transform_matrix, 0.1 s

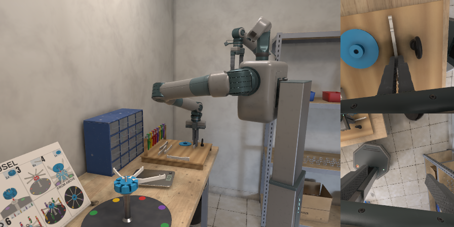R 338 -354 548, 0 0 -100, 0 -100 0, 128. L 470 -44 62, 0 0 -100, -93 -36 0, 5. Base. Camera -336 1221 571, 62 -76 -19, -78 -63 0
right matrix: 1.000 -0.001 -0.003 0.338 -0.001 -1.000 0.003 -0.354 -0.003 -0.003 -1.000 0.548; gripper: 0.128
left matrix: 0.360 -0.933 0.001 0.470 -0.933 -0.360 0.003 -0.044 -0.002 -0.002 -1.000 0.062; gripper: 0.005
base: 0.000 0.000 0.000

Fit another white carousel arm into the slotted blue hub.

right matrix: 1.000 -0.001 -0.002 0.337 -0.001 -1.000 0.002 -0.354 -0.002 -0.002 -1.000 0.548
left matrix: 0.372 -0.928 0.000 0.470 -0.928 -0.372 0.004 -0.036 -0.004 -0.001 -1.000 0.091; gripper: 0.000
